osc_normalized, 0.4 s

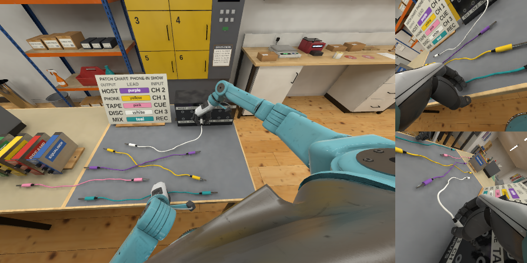R 565 -306 933, 9 -6 -99, 32 95 -3, 20, tips 16 29 124, 24 64 125, 6 65 126. L 295 7 882, -6 0 -100, -100 0 6, 24, tips 15 -28 124, 24 -67 126, 7 -66 125. Base. Head -28 48. Camera 110 -37 1450, 59 -31 -75, -47 -88 0

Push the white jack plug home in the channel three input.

[-0.084, 0.026, -0.030, -0.157, -0.191, 0.357, 0.58, -0.003, 0.007, 0.001, -0.005, -0.007, -0.003, 0.000, -0.006, -0.003, 0.000, 0.000, 0.000, 0.000, 0.000, 0.000, 0.50, 0.000, 0.000, 0.000, 0.000, 0.000, 0.000, 0.000, 0.000, 0.000, 0.000, 0.000, 0.000, 0.000, 0.000]
